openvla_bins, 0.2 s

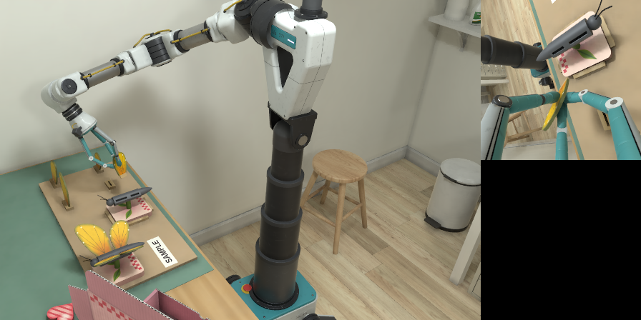R -410 14 1560, 55 75 37, -77 27 58, 0, tips 0 -7 199, 4 4 199, -4 4 198. Base. Camera 1027, 4 -83 -55

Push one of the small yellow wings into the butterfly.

132 130 124 125 156 129 32 128 128 128 128 128 128 128 128 128 128 128 128
